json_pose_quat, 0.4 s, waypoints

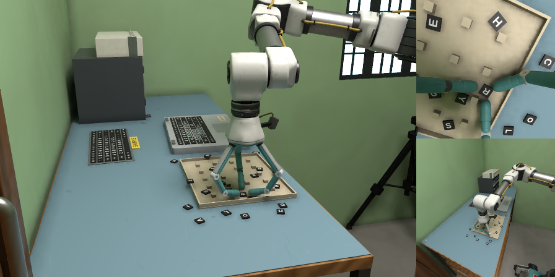R 561 -39 -11, 0 0 -100, 11 99 0, 24, tips 0 -18 167, 16 9 167, -16 9 167. Base. Camera 796 733 415, -19 -93 -33, -98 20 0
{"arm": {"position": [0.561, -0.039, -0.011], "rotation": [0.001, -0.054, -0.999, 0.000], "gripper": 0.024, "thumb": [0.000, -0.018, 0.167], "index": [0.016, 0.009, 0.167], "middle": [-0.016, 0.009, 0.167]}, "base": [0.000, 0.000, 0.000]}

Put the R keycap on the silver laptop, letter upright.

{"arm": {"position": [0.561, -0.039, -0.015], "rotation": [0.000, -0.054, -0.999, 0.000], "gripper": 0.018, "thumb": [0.000, -0.014, 0.167], "index": [0.013, 0.007, 0.167], "middle": [-0.013, 0.007, 0.167]}}
